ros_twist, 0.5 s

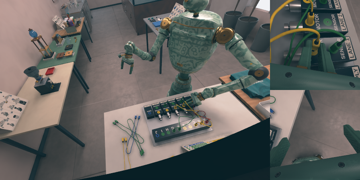R 542 -309 309, 42 0 -91, 0 -100 0, 110. L 365 223 81, 52 -56 -64, -74 -67 -1, 14. Base. Camera 1033 443 985, -40 -55 -73, -71 69 -13

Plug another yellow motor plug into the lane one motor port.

right_twist: {linear: {x: 0.000, y: 0.000, z: 0.000}, angular: {x: 0.00, y: 0.00, z: 0.00}}
right_gripper: {position: 0.110}
left_twist: {linear: {x: -0.003, y: 0.002, z: -0.011}, angular: {x: 0.00, y: 0.00, z: 0.00}}
left_gripper: {position: 0.000}
cmd_vel: {linear: {x: 0.000, y: 0.000}, angular: {z: 0.000}}
